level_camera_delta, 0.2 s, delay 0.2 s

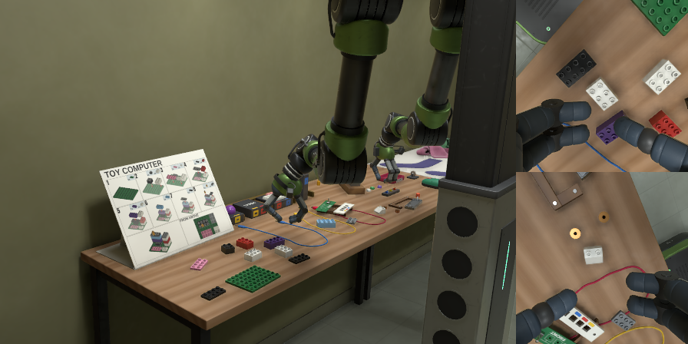R 485 546 1956, 3 100 -7, 41 -7 -91, 42, tips 0 -30 130, 12 29 131, -12 29 131. L 96 561 1532, 0 100 0, -100 0 3, 19, tips 0 19 129, 12 -18 131, -12 -18 131. Base. Camera 672, 1 26 97, 100 -2 0

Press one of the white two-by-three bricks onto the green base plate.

R500538500t500500500i500500500m500500500 L500538500500500500501t500500500i500500500m500500500 B500500500
